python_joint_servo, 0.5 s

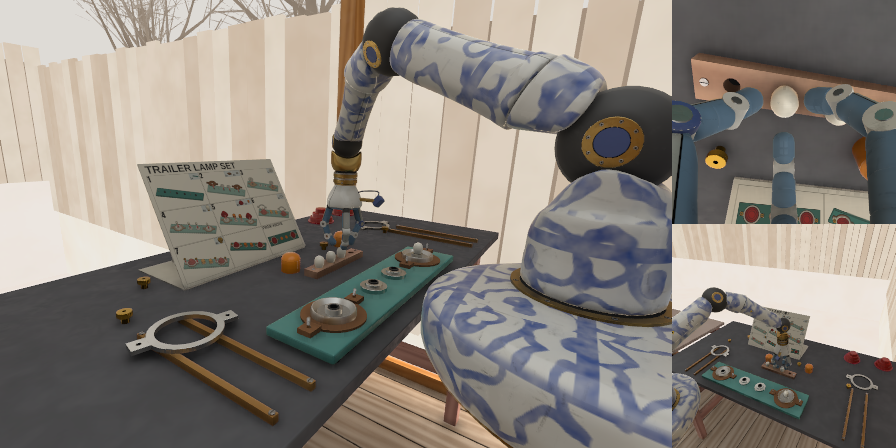R joints 9 60 -34 74 36 56 -119, 565 -268 59, 0 0 -100, 34 94 0, 36, tips 0 -26 146, 22 12 146, -23 13 147. Torso joints 584. Base. Camera 92 486 319, 53 -81 -23, -83 -56 3
arm.servo_j([0.155, 1.048, -0.589, 1.294, 0.621, 0.978, -2.075])
arm.gripper.move(0.036)
arm.move_thumb(0.000, -0.026, 0.146)
arm.move_index(0.022, 0.012, 0.146)
arm.move_middle(-0.023, 0.013, 0.147)
torso.move(0.584)
base.move(0.000, 0.000, 0.000)

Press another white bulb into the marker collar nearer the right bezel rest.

arm.servo_j([0.165, 1.080, -0.568, 1.292, 0.630, 0.941, -2.079])
arm.gripper.move(0.034)
arm.move_thumb(0.000, -0.025, 0.146)
arm.move_index(0.021, 0.012, 0.146)
arm.move_middle(-0.021, 0.012, 0.147)
